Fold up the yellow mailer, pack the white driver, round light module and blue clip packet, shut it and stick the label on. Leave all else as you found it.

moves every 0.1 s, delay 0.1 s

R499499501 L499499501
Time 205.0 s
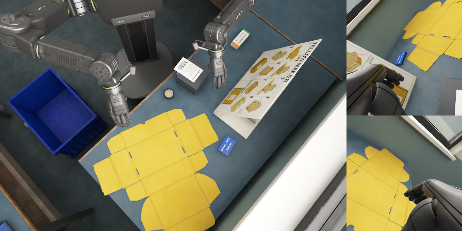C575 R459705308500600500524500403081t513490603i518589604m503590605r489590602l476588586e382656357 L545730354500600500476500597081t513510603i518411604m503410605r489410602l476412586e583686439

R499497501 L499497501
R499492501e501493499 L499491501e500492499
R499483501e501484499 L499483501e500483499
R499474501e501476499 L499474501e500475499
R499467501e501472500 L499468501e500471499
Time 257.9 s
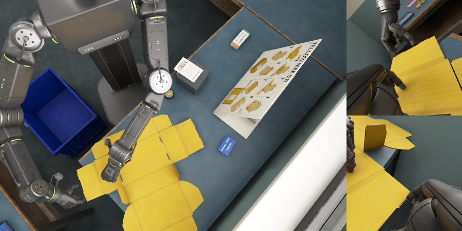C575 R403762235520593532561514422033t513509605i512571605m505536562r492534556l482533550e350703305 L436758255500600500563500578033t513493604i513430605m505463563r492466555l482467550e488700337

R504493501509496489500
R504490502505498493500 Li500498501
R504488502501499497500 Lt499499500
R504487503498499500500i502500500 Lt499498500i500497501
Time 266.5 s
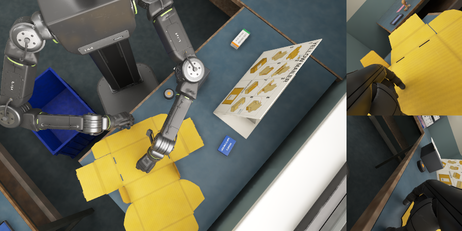C575 R451758308522594475575500566031t518510604i512570606m505536562r492534556l482533550e352712310 L472758265500600499575500566033t509491604i512428605m505463563r492466555l482467550e518700347

R505498498489509507500t486496499 Lt506502500
R505498496491514507500t486496499
R505499496494519505500t493498499 Lt504500501
R503500497496521502500t504500500
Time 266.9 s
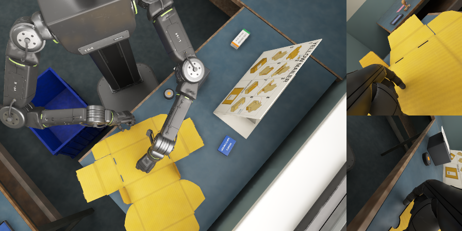C575 R452758307512592462580514559034t506507604i512570606m505536562r492534556l482533550e356714310 L472758265500600499576500566034t512493604i513429605m505463563r492466555l482467550e518700347

R502500499498521500500t508501501 Li501502501
R501500499499520499500
R501501499500519499500i499500499
R501501500500519499500 L501506501i500503500
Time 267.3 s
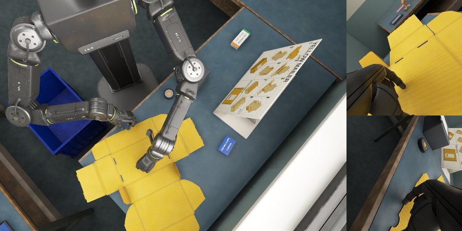C575 R452757307501591458591517539034t511507605i514570606m505536562r492534556l482533550e358718312 L472758266500600499576500565034t513492605i513429606m505463563r492466555l482467550e518700347

R501499500502520498500i498501499 Lt503500500
R500497501504522496500 L501506500
R500493500506519494500i497501500 L502506500t501499500
R500491500508515494500 L502506499
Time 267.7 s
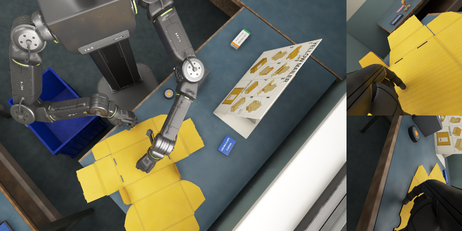C575 R452757307494592461597514518034t512508605i513571605m505536562r492534556l482533550e359722316 L472758265500600500576500565034t514493605i513430606m505463563r492466555l482467550e518700346

R502487497509509496500i500500501 L503506499
R503485494509505498500 Lt499498499
R503488494 L503506499t498497499
R502493497503500500500i500499500 Li498501499
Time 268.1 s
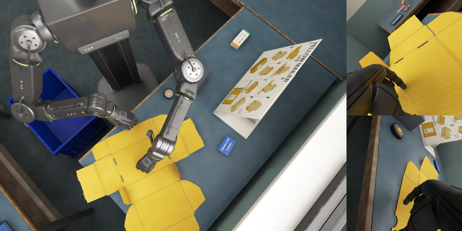C575 R452753307494595471600508506034t513508605i512571605m505536562r492534556l482533550e359722317 L472758265500600500576500565035t515494605i514430606m505463563r492466555l482467550e517700346

Lt498498500
Lt498498500i497501500
Lt497498500
Li498500500
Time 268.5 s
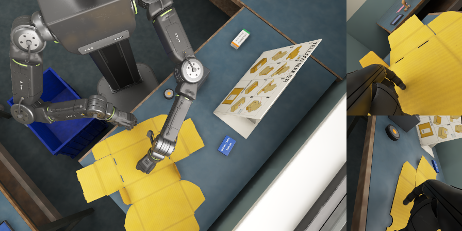C575 R452752306494596473600507506033t513508605i513570605m505536562r492534556l482533550e359721316 L472758265500600500576500565033t514492604i513431605m505463563r492466555l482467550e517700346

R499501502503497500500 Lt497498500i498500500
R497502504507491500500
R494502506511486500500 L502505500t497499501i499500501
R493503507514483500500 Li499499501
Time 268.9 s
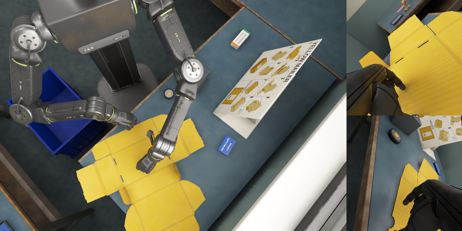C575 R452752307496597477599507512033t513508605i513570605m505536562r492534556l482533550e359721315 L472758265500600500576500565032t513491604i512430605m505463563r492466555l482467550e517700346

R493504506515483499500
R494505505515482499500
R496507502515482499500 Lt496500500
R499509499514482499500 Li499498500
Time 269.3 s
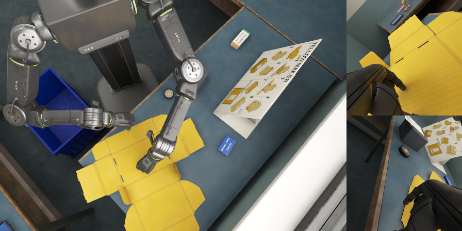C575 R450753310500600493595503532033t513508605i513570605m505536562r492534556l482533550e356717312 L472758265500600500576500565032t514491605i512431606m505463563r492466555l482467550e517700346

R501509496511488500500 Li500497500
R502509496506497502500
R503507497501506505500 Lt496500499
R503507499498511506500 Lt495500499i499496499
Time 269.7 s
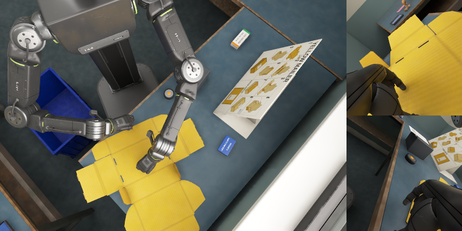C575 R450756309499600505590499543033t513508605i513570605m505536562r492534556l482533550e358716310 L473758265500600500576500565032t514491605i513431606m505463563r492466555l482467550e517700346

R503506498498513506500
R503504496498515505500 Lt497501500
R504502495499515503500
R504500494499515501500 L501505502t498501500
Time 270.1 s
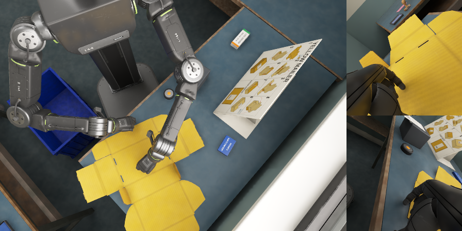C575 R450758308493600503596506529033t513508605i513570605m505536562r492534556l482533550e359717311 L473758265500600500576500565032t511491604i512430605m505463563r492466555l482467550e517700346

R504501495496512500500 L501505503i500497500
R502501498489508498500 L500505503
R501501500483504497500i499501500 L500505504t499502500i500497501
R500501501480503497500
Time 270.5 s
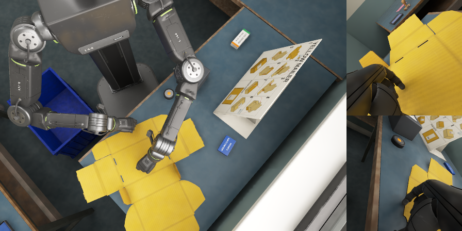C575 R451758307494600498598506516033t513508605i515569605m505536562r492534556l482533550e359718312 L473758265500600500576500566032t510491604i512428605m505463563r492466555l482467550e517700346

R500502500479503496500i497503500 L500505503t501503501i501498501
R500502500480503494500 L499505503
R499501500482502491500i497504500 Lt503502501i502501501
R499500499485500489500i496505500
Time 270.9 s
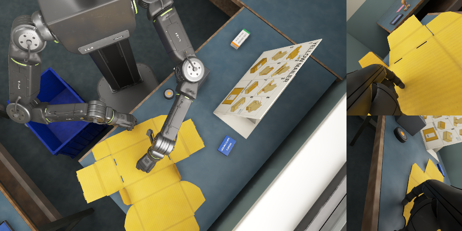C575 R452758307499597475599504512032t513508605i515568606m505536562r492534556l482533550e356720316 L472758266500600500576500566035t508492604i512426605m505463563r492466555l482467550e518700347

R499499498489499487500i496505499 Lt506502500i502503500
R498498498494497486500i495505499 Lt505501500i502504500
R498498497498493486500 Lt505500500
R499499495500488488500 Li501505500
